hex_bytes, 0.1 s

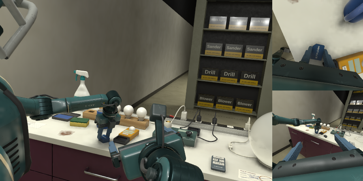R 21 206 501, -22 11 97, 93 -28 25, 110. L -124 443 1088, -20 95 25, 78 0 62, 37. Camera 1368, 1 19 98, 100 -7 0

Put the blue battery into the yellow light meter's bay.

80080080080080080000082180079F800800800FFF
